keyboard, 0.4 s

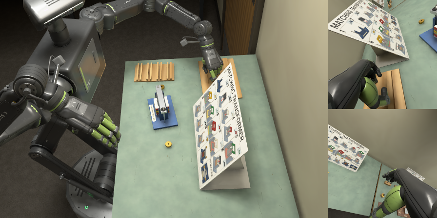R -227 734 540, 0 100 0, 98 0 -19, 96, tips 15 -12 123, 21 106 124, 4 106 125, -13 107 122, -28 104 102. L 134 1146 1140, -1 100 0, -39 -1 92, 17, tips 17 -24 107, 17 -70 108, 6 -43 74, -10 -40 66, -22 -39 60. Base. Camera 1234, -5 77 64, 100 6 0

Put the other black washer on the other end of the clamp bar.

L> d84 f26 s16 q3
